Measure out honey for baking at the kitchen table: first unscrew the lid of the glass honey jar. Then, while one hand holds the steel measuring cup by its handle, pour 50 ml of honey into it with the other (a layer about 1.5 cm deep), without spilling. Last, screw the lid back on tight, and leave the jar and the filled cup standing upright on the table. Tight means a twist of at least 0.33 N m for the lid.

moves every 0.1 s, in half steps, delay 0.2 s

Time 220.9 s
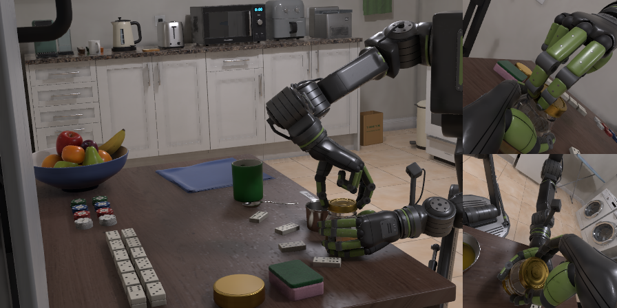C513 R556597556501600500600499496052t515512624i524580626m506579625r490543555l478542551e546559625 L548612561412519544546510588034t517487623i525434624m510441627r488433621l473425609e673595581

R501502503501588503500
R501502503501598503500
R503502503500598500500t503521497
R503502503500598500500
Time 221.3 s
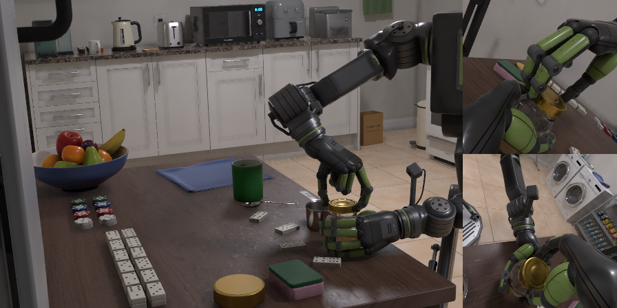C513 R556597556500600500584500446052t513512624i524579626m506579625r490543555l478542551e543563637 L548612561412519544547510588034t517487623i525434624m510441627r488433621l473425609e673595581

R503504503501600503500
R503504503501600503500t505521497
R503504503502600501500
R503504503502600501500
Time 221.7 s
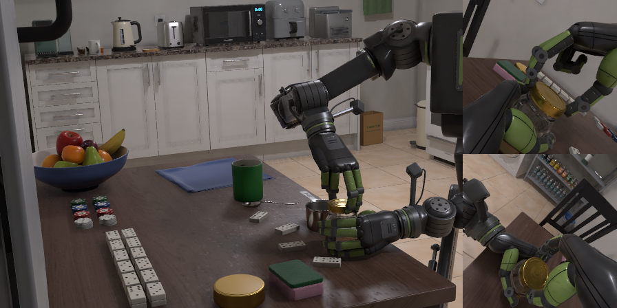C513 R556597557501600500526500404052t513512624i524579626m506579625r490543555l478542551e540565651 L548612561412519544547511588034t516487623i525434624m510441627r488433621l473425609e673595581

R503504503502600501500
R505504502502598501500
R505502502504598502500
R504502502504586502500
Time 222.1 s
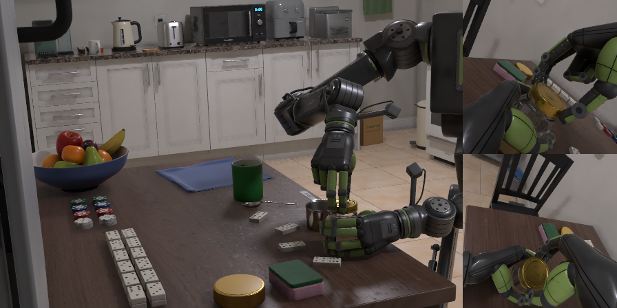C513 R555597557501600499455500411052t515512624i524579626m506579625r490543555l478542551e543569651 L548612561412519544546511588034t516487623i525434624m510442627r488433621l473425609e673595581

R504502502501568503500
R503502503502542501500
hold
R504500502
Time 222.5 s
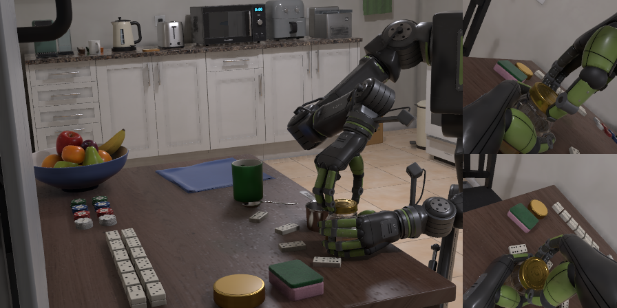C513 R556597557501600499414500449052t515512624i524579626m506578625r490543555l478542551e550575639 L548612561412519544546510588034t516487623i525434624m510442627r488433621l473425609e673595581

hold
R505502502502500501500 L502496501498500499500
hold
R502498501500500500500
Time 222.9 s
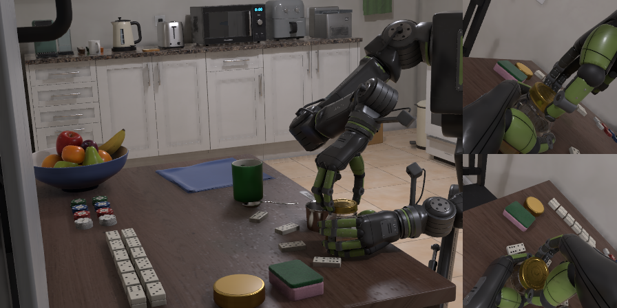C513 R555597557501600499412500452052t515512624i524579626m506578625r490543555l478542551e551576637 L548612561412519544546510588034t516487623i525434624m510442627r488433621l473425609e673595581

hold
hold
R504498502 L502498501
hold
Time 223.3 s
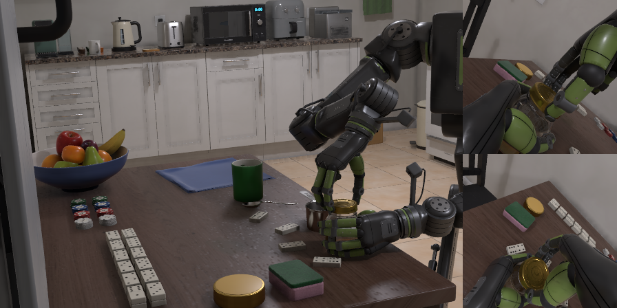C513 R555597557501600499413500451052t515512624i524579626m506578625r490543555l478542551e551576637 L548612561412519544546511588034t516487623i525434624m510441627r488433621l473425609e673595581

Rt502512499i499494499m500494499
R504500502t500501500i500499500m500499500
R504500502502500501500t500498500i500502500m500502500
Rt500496500i500504500m500504500
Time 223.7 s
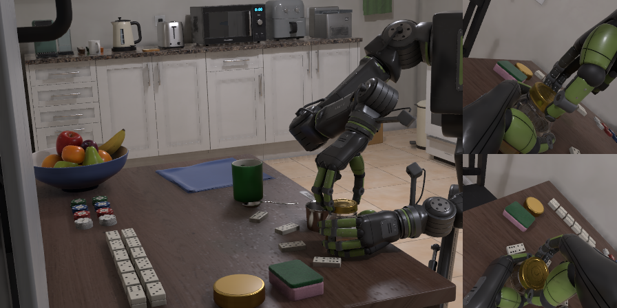C513 R555597557501600499413500451052t515512624i524580625m506579626r490543555l478542551e551576637 L548612561412519544546511588034t516487623i526434624m510441627r488433621l473425609e673595581

Rt500491500i500509500m500510500r500499502l500499501
Rt500493500i500509500m500510499r500499504l500499503
Rt500497500i500505500m500506500r500498507l500499504
Rl501498506
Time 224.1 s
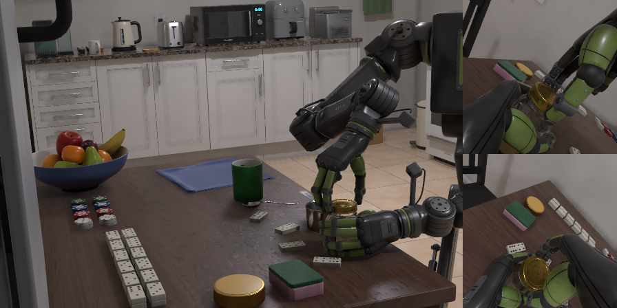C513 R556597557500600500413500451066t515506624i524587626m506586626r490542556l478542551e551576637 L548612561412519544546511588034t516487623i526434624m510441627r488433621l473425609e673595581

R502498501i500499500m500499500l501499503
Rr500500502
Rr500500502l500500502
Rr500500502
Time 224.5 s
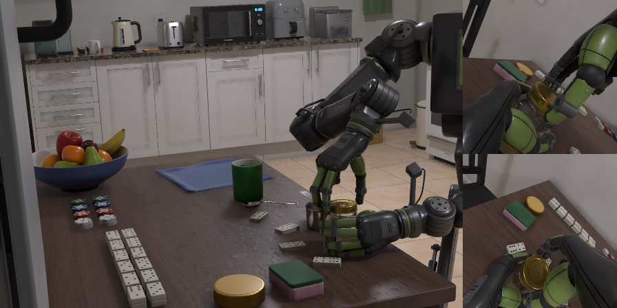C513 R556597557501600500413500451070t515504624i524589626m506589625r490540563l478540557e551576637 L548612561412520544546511588034t516487623i526434624m510441627r488433621l473425609e673594581

Rr500500502
Rr500500502
R502498501500490500500l501500501
R502498501500468500500
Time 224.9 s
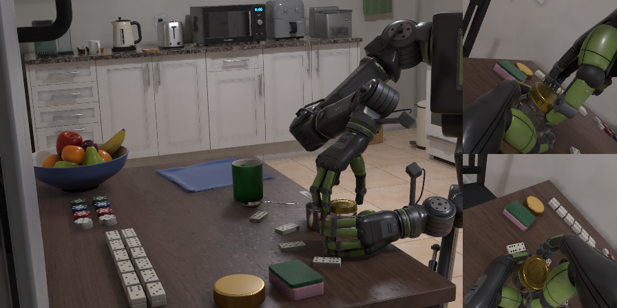C513 R556597557501600500413500451070t515504624i524589626m506589625r490540565l478540558e551576637 L548612561412520544546511588034t517487623i526434624m510441627r488433621l473425609e673594581

R502498501501444498500l501499501
R502498501499420497500
R504496502498406499500
R504496502498402499500
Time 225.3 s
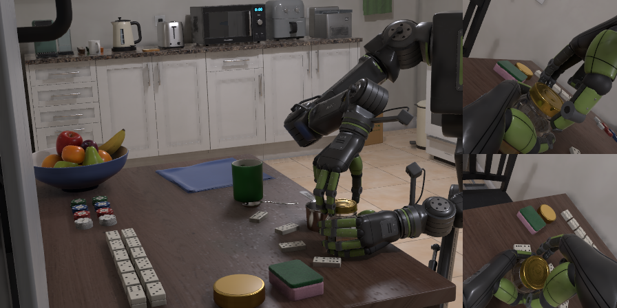C513 R556598557501600501431501428070t515504624i524589626m506589625r490540566l479539559e548574642 L548612561412520544546511588034t517487623i526434624m510441627r488433621l473425609e673594581

R503496499499402497500
R501496498497402497500
R501496498496402498500
R503496499496402498500
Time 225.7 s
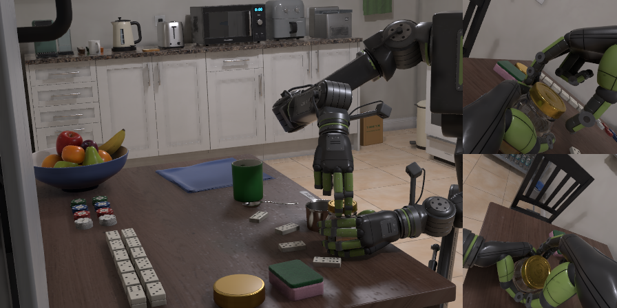C513 R556598557501600501497501400070t515504624i524589626m506589625r490540566l479539560e542567653 L548612561412520544546511588034t517487623i526434624m510441627r488433621l473425609e673594581

R503494499499400497500
R503496499499402497500
R503496499498402499500
R503496499498402499500
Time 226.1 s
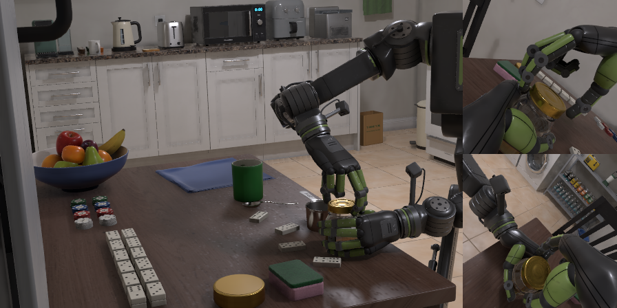C513 R556598557501600501564500423070t515505624i524589626m506589625r490540566l479539560e540564648 L548612561412520544546511588034t517487623i526434624m510441627r488433621l473425609e673594581

R503496499498408499500
R503498499498424499500
R502496501500448500500
R502496501501476503500
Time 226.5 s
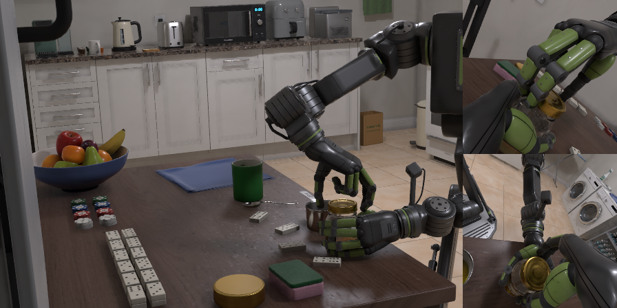C513 R556598557502600500598498481070t515505624i524589626m506589625r490540566l479539560e544561631 L548612561412520544546511588034t517487623i526434624m510441627r488433621l473425609e674595581

hold
hold
hold
hold
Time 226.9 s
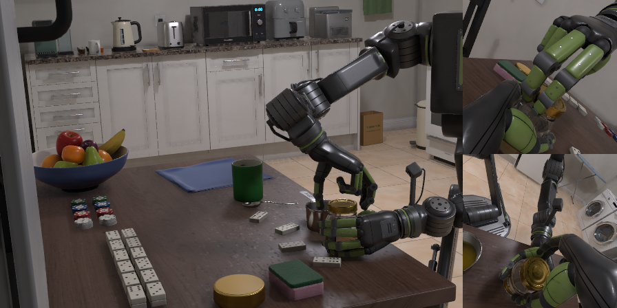C513 R556598557501600500600499498070t515505624i524589626m506589625r490540566l479539560e546559625 L548612561412520544546511588034t517487623i526434624m510441627r488433621l473425609e673595581

hold
R504500502
hold
hold
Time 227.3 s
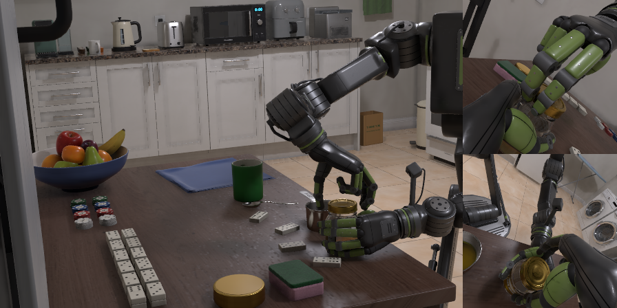C513 R556598557501600500600499498070t515505624i524589626m506589625r490540566l479539560e546559625 L548612561412520544546511588034t517487623i526434624m510441627r488433621l473425609e673595581

hold
Rt500506500i500496500m500495500
R502496501
Ri500496500m500495500
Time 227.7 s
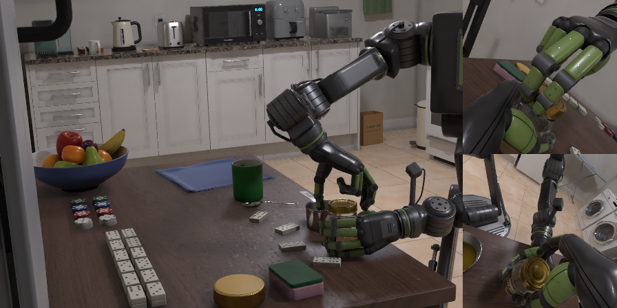C513 R556598557501600500600499498069t515505624i524589626m506589625r490540566l479539560e546559625 L548612561412520544546511588034t517487623i526434624m510441627r488433621l473425609e673595581

Rt500505500i500496500m500495500
Rt500505500i500495500m500495500
Rm500495500
Rt500499500i500495500m500499500
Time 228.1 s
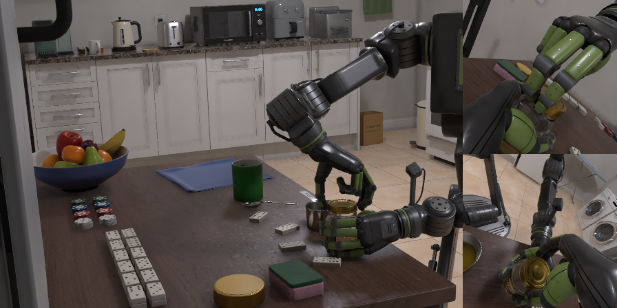C513 R556598557501600500600499498057t515511624i524584626m506582625r490540566l479539560e546559625 L548612561412520544546511588034t517487623i526434624m510441627r488433621l473425609e673595581

Rt500505500i500498500m500498500
Rt501520498i499491499m500491498r500500498l500500498
Rt502535493i498485498m500484496r500500497
Rt503539489i498481496m500481494l501500497
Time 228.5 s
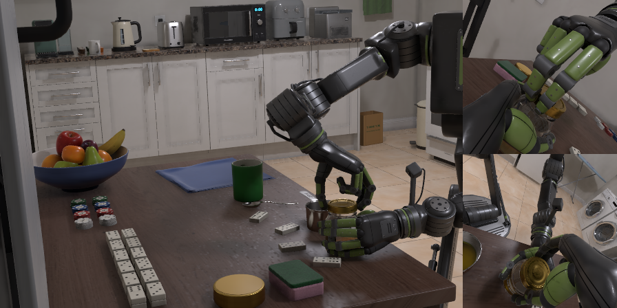C513 R556598557501600500600499498055t515511624i524581626m506581625r490540566l479539560e546559625 L548612561412520544546511588034t517487623i526434624m510441627r488433621l473425609e673595581

Rt504540488i498480496m499480494r500500497
Ri498479496m499479494r500500497l501501497
R504498500
Rr500500497l500500498
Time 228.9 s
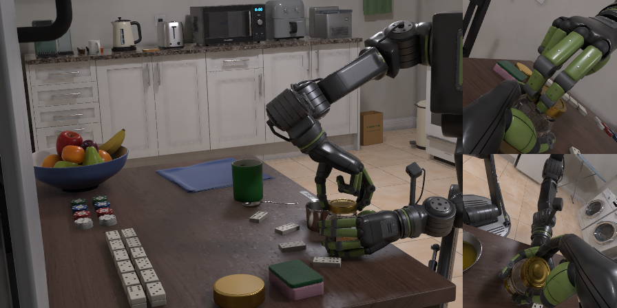C513 R556598557501600500600499498051t515514624i524580625m506580625r490540563l479539556e546559625 L548612561412520544546511588034t517487623i526434624m510441627r488433621l473425609e674595581

Rl500500498
Rr500501497l500500498
hold
Rr500501498l500501498
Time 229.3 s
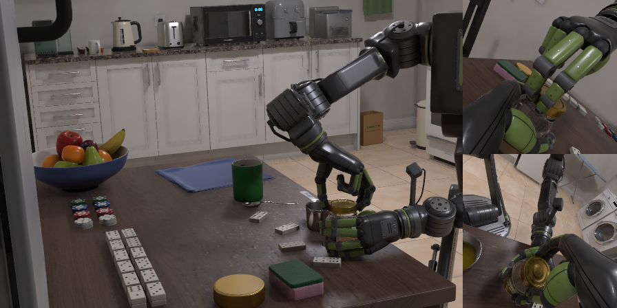C513 R556598557500600500600500498051t515514624i524580625m506579625r490540560l479540554e546559625 L548612561412519544546511588034t517487623i526434624m510441627r488433621l473425609e674595581

hold
R502498501500510500500r500501498
R504498502500532500500
R503498503500558500500
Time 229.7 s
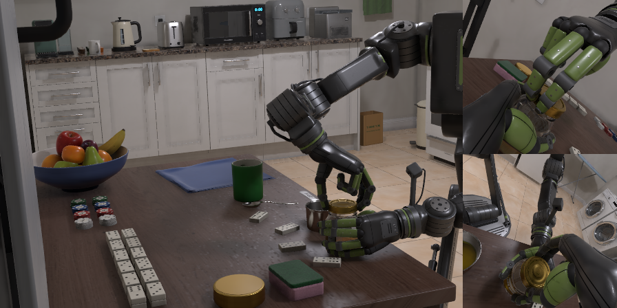C513 R556598557500600500600500497051t515514624i524580625m506579625r490541557l478541552e546559625 L548612561412519544546511588034t517487623i526434624m510441627r488433621l473425609e674595581

R503500503500584500500m500480494r499501499l500501499
R501500503500598500500e475516592
R503500503500604500500
R503500503499604502500
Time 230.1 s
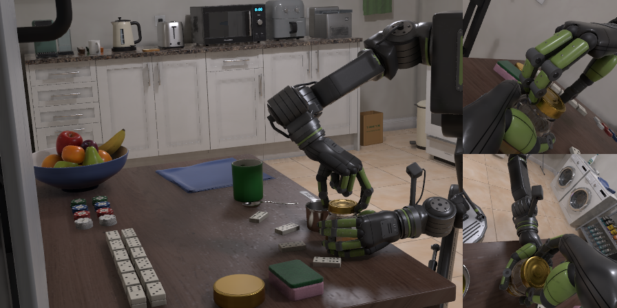C513 R556598557501600500587500451051t515514624i524580625m506579625r490542556l478541551e543562635 L548612561412519544546511588034t517487623i526434624m510441627r488433621l473425609e674595581

R503500503501600503500
R502500501502594501500e503516537
R502500501500586500500
R501500503501574503500
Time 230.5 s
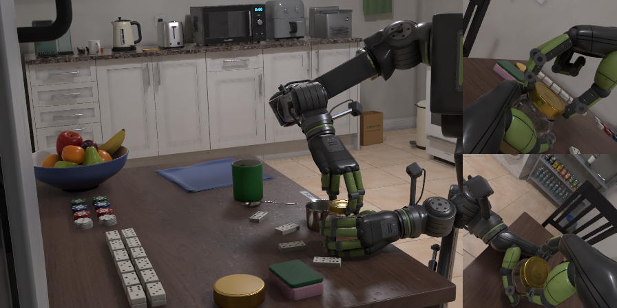C513 R556598557501600500530500405051t514514624i524580625m506580625r490542556l478542550e540563652 L548612561412519544546511588034t517487623i526434624m510441627r488433621l473425609e674595581

R501500503501562503500
R502500501502550501500
R502500501502544501500
R501500503501540503500
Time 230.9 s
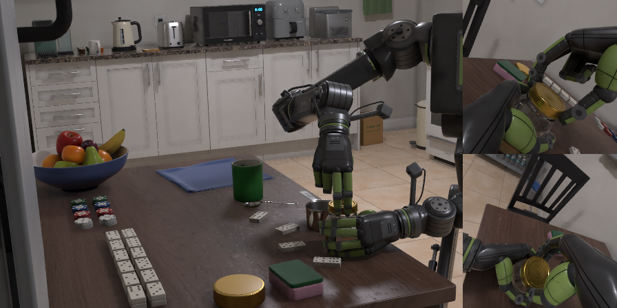C513 R556598557501600499479499402051t513514624i524580625m506580625r490542556l478542550e541567654 L548612561412519544546511588034t517487623i526434624m510442627r488433621l473425609e674595581

R501500503501536503500
R501500503502530501500t510539488r500501500
R501500503502522501500
R501500503502514501500t513539489
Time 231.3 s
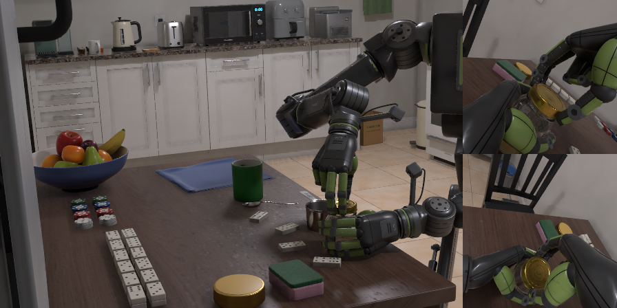C513 R556598557501600499454499411050t509514624i525579625m507580625r490542556l478542550e544570650 L548612561413520545547511588034t517487623i526434624m510442627r488433621l473425609e673594580

R501500503502512501500
R501500503502512501500t514539488
R501500503502512501500
R501500503503512499500t515539488i496480496
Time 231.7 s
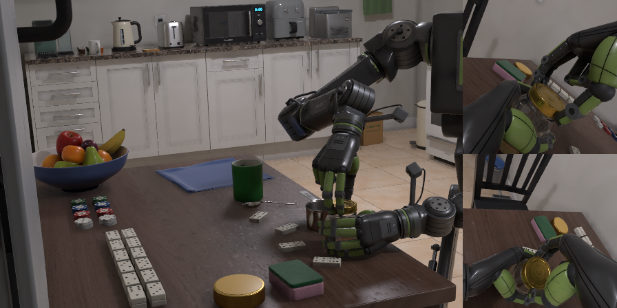C513 R556598557501600499445499416050t510514624i525579625m507581625r490543556l478542550e545572648 L548612561413520545547511587034t516487623i526434624m510442627r488433621l473425609e673594580

R501500503503512499500
R501500503502510501500
R501500503502510501500
R502498501500500500500t515540488 L502496501498500499500
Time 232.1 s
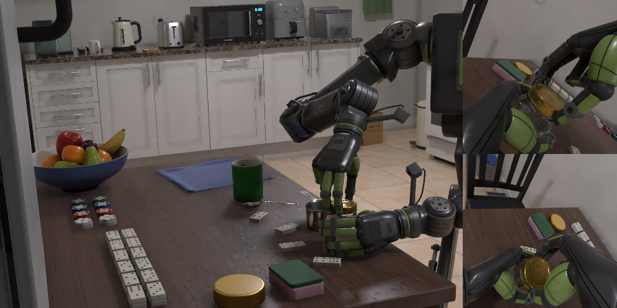C513 R556598557501600499440500420051t511514624i525579625m507580625r490543556l478542550e546572647 L548612561413520545548511587034t517487623i526434624m510442627r488433621l473425609e673594580

hold
L502496501500498500500
hold
hold
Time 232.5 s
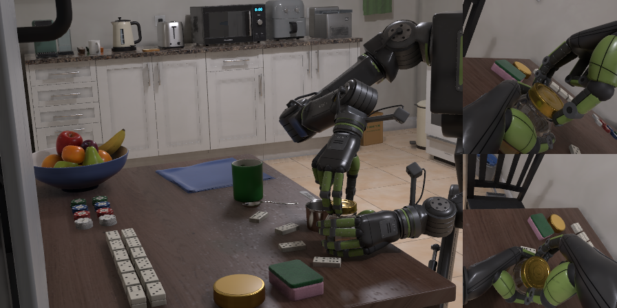C513 R556598557501600499441500419051t514514624i524580625m507580625r490543556l478542550e545572647 L548612561414520546549511587034t516487623i526434624m510442627r488433621l473425609e673594578

Rt513538489m499480494 Lt503457489m495519492l500503500
Rt507519497i498490499m499490498 Lt501479497i497512497m497511496r500502500l500502500
R504496502t500499500i500501500m500500501 Lt501500500i501500500m501500500r500499500l500499500
Rt500498500i500502500m500502500 L502498501500496500500t501502500i501498500m505498500r500498500l500497500
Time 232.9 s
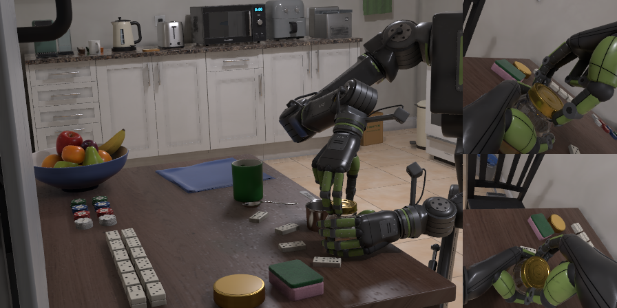C513 R556598557501600499441500419051t514514624i524580625m507580625r490543556l478542550e545572647 L548612561414520547549511586034t516487623i525434624m505442627r487433621l473425609e674594579

Rt501496500i500504500m500504500 Lt500504500i501497500m503497499r500496500l500496500
Rt502487499i500511500m500511499r500498502l500499502 Lt499510500i500488500m503481499r500486500l499489500
Rt502477499i499524499m500525499r500499504l500499503 Lt498523500i500473500m501464497r500474499l500483498
Rt501477498i499519499r500498507l501498506 Lt498526497i496464498m499460498r500470501l499478494
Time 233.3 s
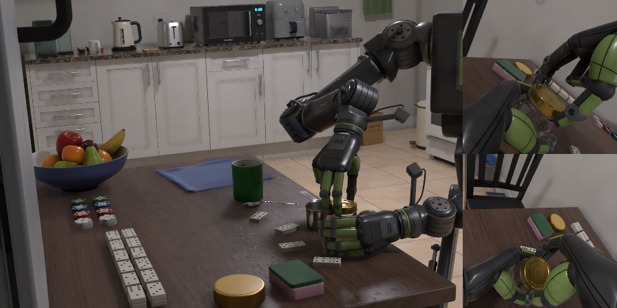C513 R556598557501600499440500420058t513511624i525584625m507584626r490543556l478542550e546572647 L548612561413520545548511587043t517491623i527430625m509437627r487429622l473422609e674594579

Rt501487499i499510499m500513500l501499504 Lt499515498i496477499m497474499r500476500
Ri500502499r500500504 Lt500503500i495492500m495487500l499490495
Ri500503499r500500502l500500502 Li497498500m495495500r500495499
Rr500500502 Lt500497501
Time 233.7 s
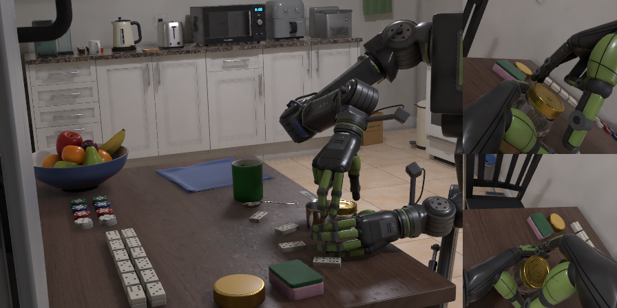C513 R556598557501600499440500420096t515487623i524603625m507607625r490541563l478540556e546573647 L548612561413520545547511587096t515516621i523395624m509397626r487396622l472399604e673594580

Rr500500502 Lt500497501m498499499
Rr500500502l500500502
Rr500499501 Lt500497501
R502500501r500499501
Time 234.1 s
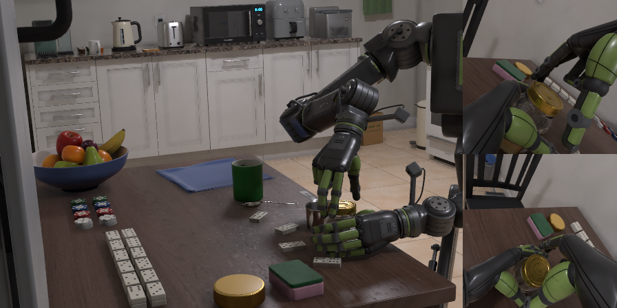C513 R556598557501600499440500420096t515487623i524605624m507607625r490541565l478540558e546573647 L548612561413520545547511587096t515513623i521394624m504393625r487393622l472396602e674594580

Rl501499501 Lt500499500
R502498501 Lt500501499
hold
Lt500502500
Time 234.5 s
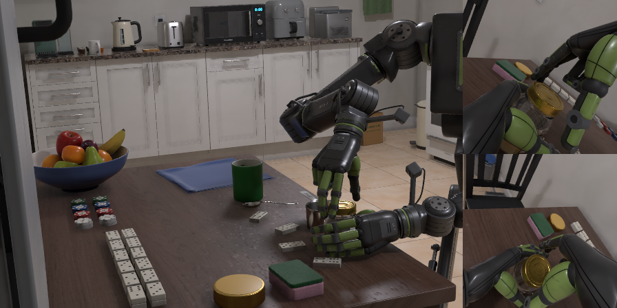C513 R556598557501600499440500420096t515487623i524605624m507607625r490540566l478539560e546573647 L548612561413520545547511587096t515510623i521394624m504393625r487393622l472396602e673594580

hold
R504480502500504500500
R503456503500510500500
R500446520500520500500
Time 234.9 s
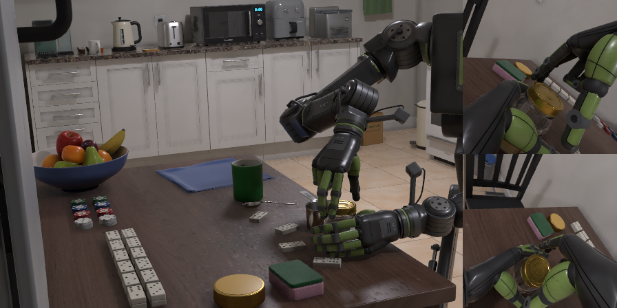C513 R556598557501600499440500420096t515487623i524605624m507607625r490540566l479539560e546573647 L548612561413520545548511587096t515513623i521394624m504393625r487393622l472396602e673594580

R495454546500530500500
R490468568500534500500
R488482582502536501500
R488496586502536501500
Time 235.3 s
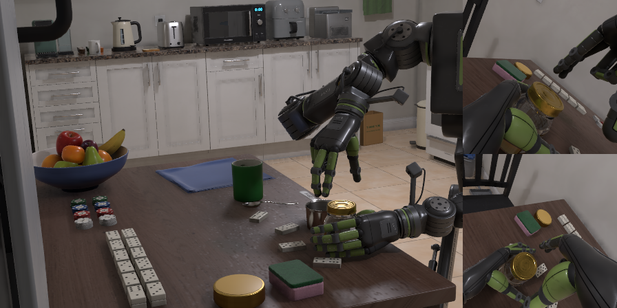C513 R555588564501600498427500431096t515487623i524605624m507607625r490540566l479539560e545571645 L548612561413520545548511587096t515512623i521394624m504393625r487393622l472396602e674594579

R489508585502536501500e483482558
R491522575502536501500e484478556 L516494494
R492536562502532501500e495492550 L534488482
R496542549503526499500e504506541 L557480471
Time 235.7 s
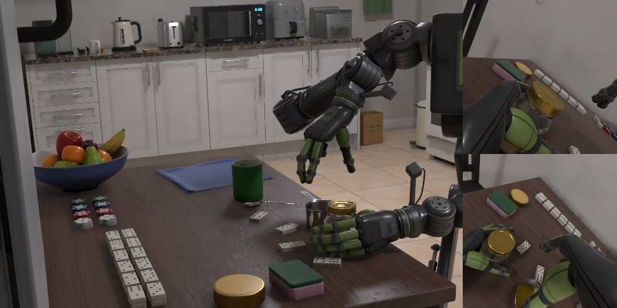C513 R552588581501600498412500453096t515487623i524605624m507607625r490540566l479539560e542569656 L548612561413520545548511587096t515512623i521394624m504393625r487393622l472396602e674594579

R496540538502522501500e505508533 L574470461
R498528523502516501500 L576456462
R501510512 L561440470
R503500503500502500500 L547438477e551448424
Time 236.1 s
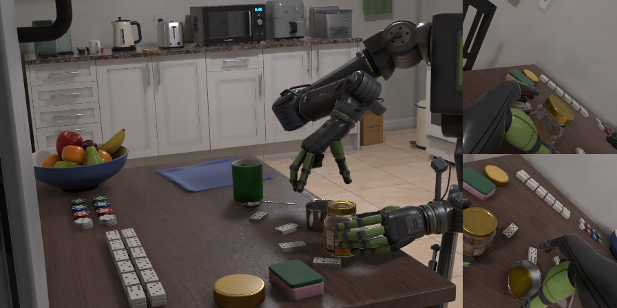C513 R550597591500600499404500471096t515487623i524605624m507607625r490540566l479539560e542569665 L561607554413520544547511588096t515512623i521394624m504393625r487393622l472396602e686594568

L539444482e539446436
L527460488e525462459
R502498501 Le509484484
hold
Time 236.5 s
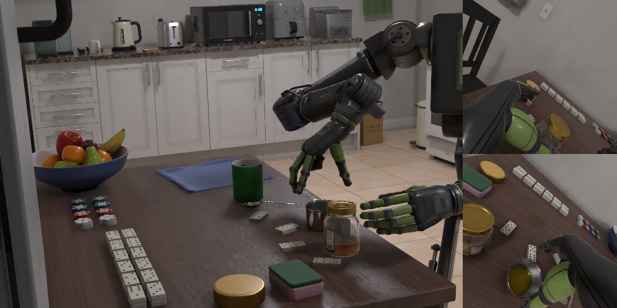C513 R550598592501600499404500473096t515487623i524605624m507607625r490540566l479539560e542569666 L571595549413520545547511587096t515512623i521394624m504393625r487393622l472396602e698584552

hold
R502500501
R502516501
R502532501
